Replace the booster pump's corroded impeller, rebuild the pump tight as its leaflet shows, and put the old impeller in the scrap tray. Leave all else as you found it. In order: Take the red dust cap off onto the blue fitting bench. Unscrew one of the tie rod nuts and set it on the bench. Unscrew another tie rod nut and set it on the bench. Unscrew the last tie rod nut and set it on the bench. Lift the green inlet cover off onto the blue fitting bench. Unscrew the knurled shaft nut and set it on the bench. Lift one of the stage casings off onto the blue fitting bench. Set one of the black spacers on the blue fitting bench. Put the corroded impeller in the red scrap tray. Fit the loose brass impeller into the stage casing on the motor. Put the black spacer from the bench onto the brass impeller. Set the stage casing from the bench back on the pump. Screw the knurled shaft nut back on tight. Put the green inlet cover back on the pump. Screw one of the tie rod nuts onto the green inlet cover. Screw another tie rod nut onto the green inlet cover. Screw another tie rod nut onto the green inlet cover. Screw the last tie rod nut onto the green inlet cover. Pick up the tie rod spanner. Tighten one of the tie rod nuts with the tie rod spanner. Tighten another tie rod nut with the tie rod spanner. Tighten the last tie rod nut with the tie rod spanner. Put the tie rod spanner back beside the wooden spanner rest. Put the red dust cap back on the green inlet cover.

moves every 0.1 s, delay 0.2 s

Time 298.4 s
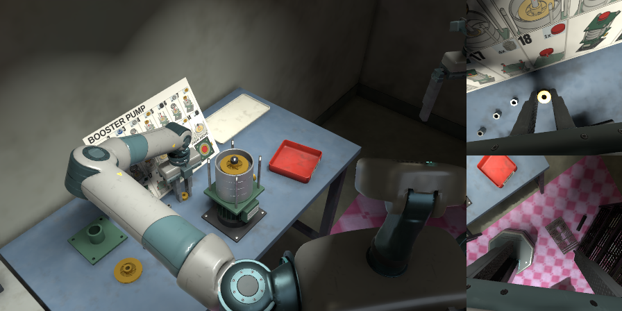C544 R635671464500600501599500515128e701630416 L457772481500600501576499565027e421671412

L500502499500500500512
hold
hold
L500500499
hold
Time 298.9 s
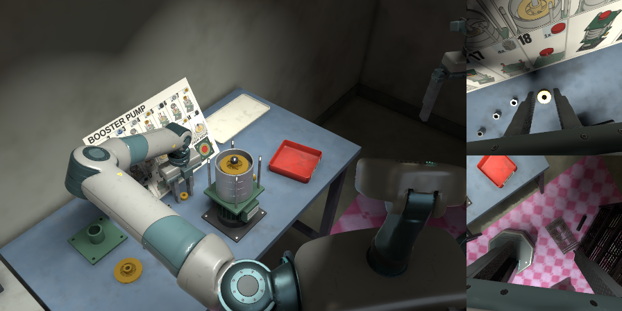C544 R635671464500600501599500515128e701630416 L457773481500600501576499565039e421671412

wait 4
L501500500
hold
hold
L500489499500503500500e501490499
L500476499500506500500e500486497
L502457501500512500500e500477494
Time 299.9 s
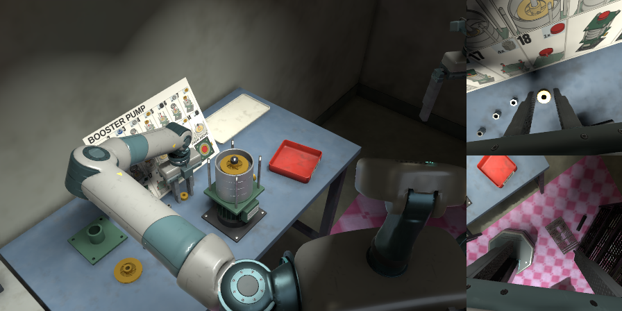C544 R635671464500600501599500515128e701630416 L458772481500600501576499565039e421671412

L505442502500518500510
L508431505500523500500
L511424507500526501515
L513422508499527501500
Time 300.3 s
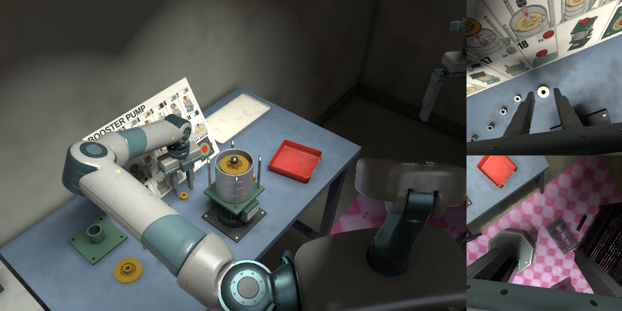C544 R635671464500600501599500515128e701630416 L459757482500600501585499552049e421664410

L514420509499527501514e513465502
L514420509499527500500e515465503
L514420508500526500515e517465504
L515420508500526500500e518467504
